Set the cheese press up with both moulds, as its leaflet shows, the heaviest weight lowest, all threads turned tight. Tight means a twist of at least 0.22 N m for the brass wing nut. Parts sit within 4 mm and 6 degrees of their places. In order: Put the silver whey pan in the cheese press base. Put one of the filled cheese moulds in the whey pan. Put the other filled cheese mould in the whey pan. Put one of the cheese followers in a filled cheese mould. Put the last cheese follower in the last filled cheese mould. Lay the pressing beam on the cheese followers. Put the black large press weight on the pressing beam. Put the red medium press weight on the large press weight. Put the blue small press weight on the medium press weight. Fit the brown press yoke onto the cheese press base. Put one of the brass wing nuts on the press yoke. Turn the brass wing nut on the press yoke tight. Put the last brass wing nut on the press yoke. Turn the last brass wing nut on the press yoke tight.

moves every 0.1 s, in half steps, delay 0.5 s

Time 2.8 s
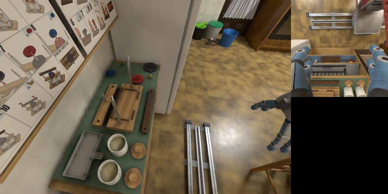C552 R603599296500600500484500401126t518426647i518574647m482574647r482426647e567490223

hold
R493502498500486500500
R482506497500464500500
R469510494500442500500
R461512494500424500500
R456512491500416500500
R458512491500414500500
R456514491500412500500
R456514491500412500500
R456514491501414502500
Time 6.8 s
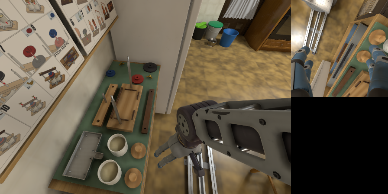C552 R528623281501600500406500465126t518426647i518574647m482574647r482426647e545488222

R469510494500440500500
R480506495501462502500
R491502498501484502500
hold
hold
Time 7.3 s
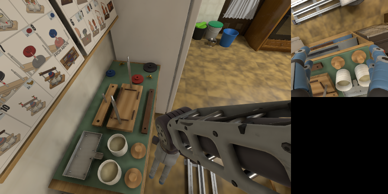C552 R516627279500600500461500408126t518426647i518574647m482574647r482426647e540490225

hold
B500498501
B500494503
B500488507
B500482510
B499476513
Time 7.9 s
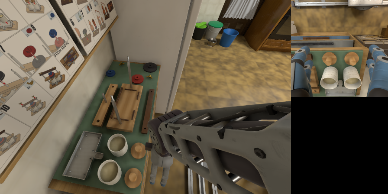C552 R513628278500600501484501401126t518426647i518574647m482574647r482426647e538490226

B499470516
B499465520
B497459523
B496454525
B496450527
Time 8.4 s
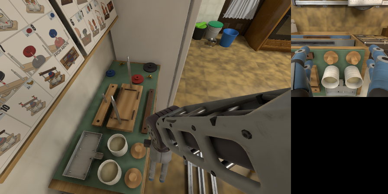C552 R512628282500600501486501401126t518426647i518574647m482574647r482426647e538490229

B494446530
B492441532
B491438534
B488435536
B486433537
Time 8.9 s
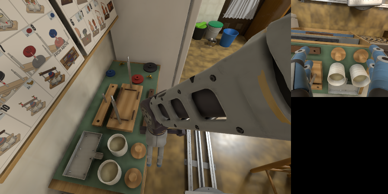C552 R508628294500600501494501400126t518426647i518574647m482574647r482426647e539490242

B484431538
B481430538
B479430539
B477430539
B475431539
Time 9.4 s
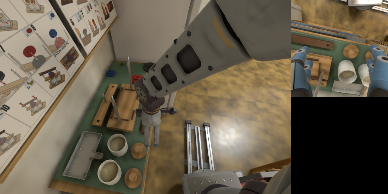C552 R505628312500600501507501400126t518426647i518574647m482574647r482426647e541490264

B473433539
B472435538
B471438537
B470441536
B470444535
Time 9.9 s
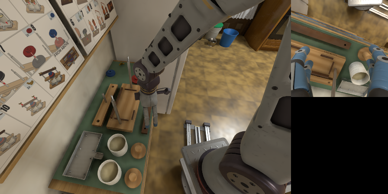C552 R503628332500600501522501402126t518426647i518574647m482574647r482426647e545490290

B470448532
B471453530
B473457528
R500500500 B474462526
B476467523
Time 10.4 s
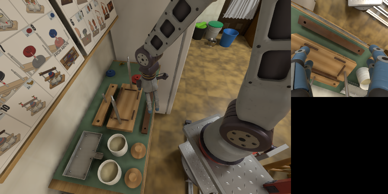C552 R504628350500600501535501406126t518426647i518574647m482574647r482426647e551490314

B479471520
B481475517
B484480514
B488485511
B492490508
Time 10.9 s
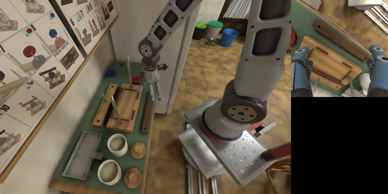C552 R507628363499600500545501411126t518426647i518574647m482574647r482426647e557490333

B496495504
hold
hold
hold
hold
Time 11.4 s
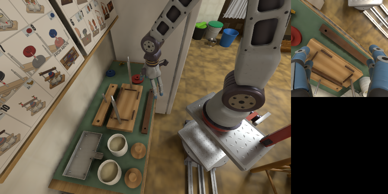C552 R508628369499600500550501413126t518426647i518574647m482574647r482426647e561490344

R490496480501510502500t500501500i500499500m500499500r500501500
R480492458501522504500
R469490434501536504500
R459488420500544506500
R453486411498548509500
R450486408498552509500
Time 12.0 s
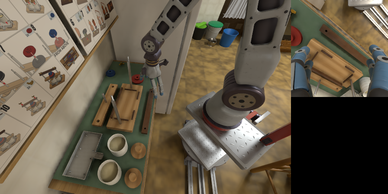C552 R509628369499600500550501413126t518426647i518574647m482574647r482426647e561490344

R445488407496554507500
R442490410496554507500
R441492413494554510500
R437494414494554510500
R432496417494554508500
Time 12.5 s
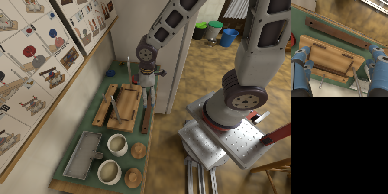C552 R500625351495600502519503402126t518427647i518573647m482573647r482427647e562489337

R426500421492554508500
R422504426492556510500
R417508434492554508500
R413514441490554509500
R410518450490552509500
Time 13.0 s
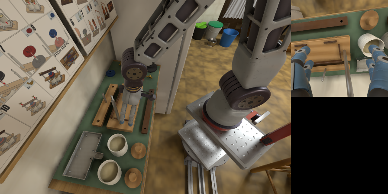C552 R484622327488599504468500405126t518427647i518573647m482573647r482427647e556491328

R405526458490550509500
R406534466489550507500
R408546475489552505500
R417560485489552505500
R439576496490548503500
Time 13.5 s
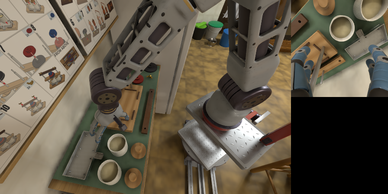C552 R462624308483599504426491433126t518427647i518573647m482573647r482427647e541498319

R460582507490542501500
R478572512491532498500
R491554513495520497500
R498528507498510499500
hold
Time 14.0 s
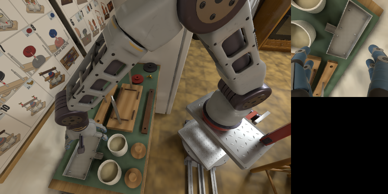C552 R438635299481598504404482476126t518427647i518573647m482573647r482427647e521514313

hold
hold
R501520504499506496500t500502500i500499500m500499500r500501500
R501542510496514493500t500505500i500495500m500495500r500505500
R495548514495518489500
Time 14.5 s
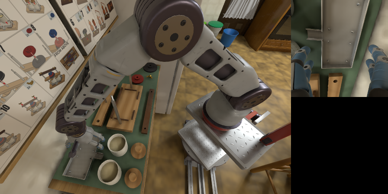C552 R432651301484599503401484503126t518427647i518573647m482573647r482427647e510525313

R489538513495518489500t500504500i500496500m500496500r500504500
R491524507498512492500t500503500i500496500m500496500r500504500
Ri500496500m500496500r500504500
Rt500502500i500496500m500496500r500504500
Rt500503500i500496500m500496500r500504500
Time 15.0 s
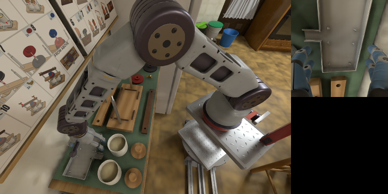C552 R432657302488599502401487510122t518431647i518569647m482569647r482431647e508528314

Rt500503500i500496500m500496500r500504500
Rt500503500i500496500m500496500r500504500
Rt500503500i500496500m500496500r500504500
Rt500503500i500501500m500501500r500504500
Rt500503500r500504500
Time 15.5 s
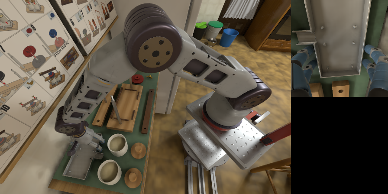C552 R431661303492600502402492517112t518435647i518563647m482563647r482437647e504534315

Rt500503500r500499500
Rt500503500
Rt500503500i500501500m500501500
Rt500506500i500490501m500490501r500511501
Rt500522500i500465500m500465500r500536499
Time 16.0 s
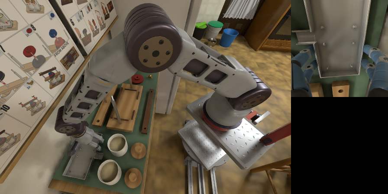C552 R431661303492600502402492517103t518441647i518560647m482560647r482442647e504534315

Rt500538496i500444492m500444492r500555490
Rt500542494i500440488m500440488r500560486
hold
hold
hold
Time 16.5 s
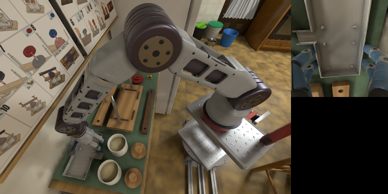C552 R431661303492600502402492517099t518444647i518559647m482559647r482444647e504534315

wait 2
R508480500500502506500
R518458497499502513500
R522430496500502516500
R523412494500504515500
R535402492498504509500
R550410493497504505500
R569426494
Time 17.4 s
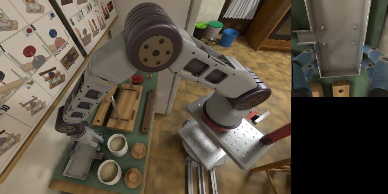C552 R431660303491600501402491518096t518445647i518557647m482557647r482445647e505532315

R583442494498502501500
R595458497
R598470502499502498500
R600478510
R600486518
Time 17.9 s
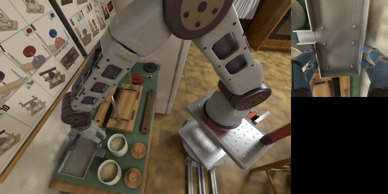C552 R440638302480598501404480521096t518445647i518557647m482557647r482445647e521513316

R597492529499500496500
R592498541498498494500
R582504558498498494500
R570508574501498496500
R556512584501498496500
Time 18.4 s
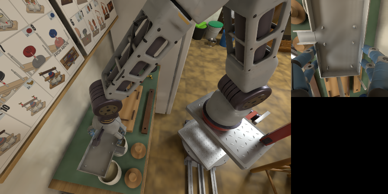C552 R465627302480598502405480522096t518445647i518557647m482557647r482445647e542498317

R545516589499498496500
R532520595499498496500
R525520597501496496500
R515522600501496496500
R507524600501496496500
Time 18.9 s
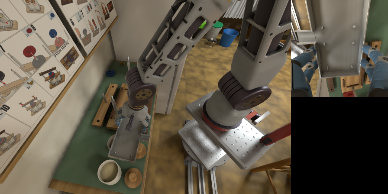C552 R488628316483599502404483521096t518445647i518557647m482557647r482445647e556491324

R494526599501498496500
R483526598501498496500
R467528592501498496500
R449530580499500496500
R431530558499502496500
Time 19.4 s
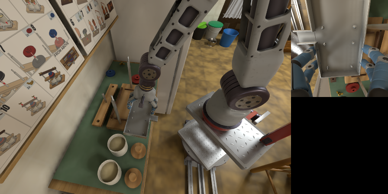C552 R497634341487599501402487518096t518445647i518557647m482557647r482445647e555491335

R423526538
R433518519
R450510506500500500500
R471504500
hold
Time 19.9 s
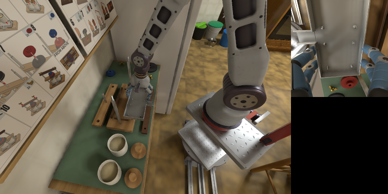C552 R491642366491600501402491516096t518445647i518557647m482557647r482445647e543499349

hold
hold
R503502503496500499500
R506506507492502500500
R504512505
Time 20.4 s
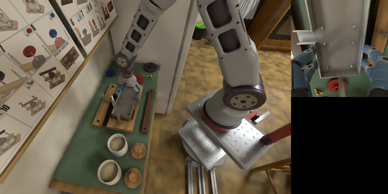C552 R475647372493600502402492517096t518445647i518557647m482557647r482445647e531507352

R501512502
R496510501
R496504501503500503500
R498500501506500507500
R501498498507500511500
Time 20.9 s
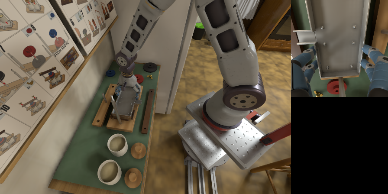C552 R476648372492600499402493518096t518445647i518557647m482557647r482445647e531507354

R500498494
R499500490
R500502494496500501500
R500506500494500502500
R501508504495500504500
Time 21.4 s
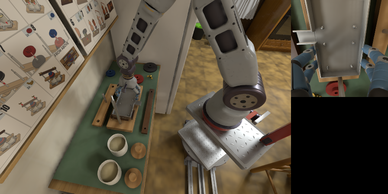C552 R475650373489599502402489517096t518445647i518557647m482557647r482445647e530508354

R503508503497500503500
hold
hold
hold
R502510501t500521500i500469500m500469500r500531499
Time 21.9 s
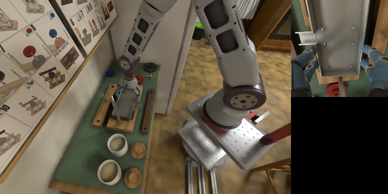C552 R475650371487599501402487517096t518445647i518557647m482557647r482445647e530508354

Rt499500500i500500501m500500501r500500501
Rt500499500i500501500m500501500
Rr500499500
Rt500499500i500499500m500499500r500499500
Ri500499500m500499500r500498500
Rt500495500i500504500m500504500r500494501
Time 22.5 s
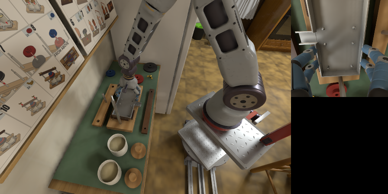C552 R476651372488599500402488518097t518445647i518558647m482558647r482445647e530508354

Rt500491500i500509500m500509500r500488501
R502510499i500509500m500509500r500485500
Ri500505499m500505499r500483498
Rr500491498
Ri500499500m500499500r500501500
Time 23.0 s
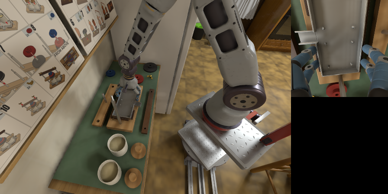C552 R476651372488599500402488518101t518442647i518559647m482559647r482444646e530508354

Ri500498500m500498500r500506501
hold
hold
R510484491500494500500t500503500i500499500m500498500r500502500
R521468478502490499500t500504500i500496500m500496500r500505500
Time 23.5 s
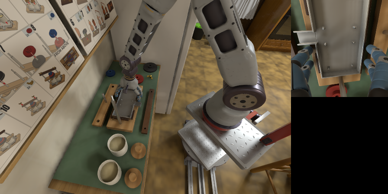C552 R476652372486599500402487518118t518434647i518568647m482568647r482428646e530509355

R533462456501486498500r500504500
R540466435501482498500t500502501i500495501m500495501r500506501
R544468419501480498500t500513502i500480502m500480502r500520502
R544472411501480498500t500500499i500500499m500500499r500500499
R538476404501480498500t500504500i500492500m500492500r500508500
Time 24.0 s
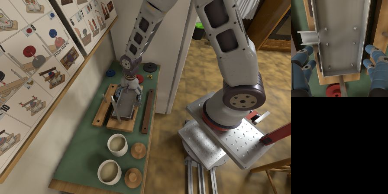C552 R477650371486599500402486515114t518435647i518565647m482565647r482434647e531508354

R533480402501478498500t500493498i500510498m500510498r500490498
R522482400501478498500m500507499r500493499
R512484399501478498500t500496499i500508499
R491488399501478496500
R471490402501478496500
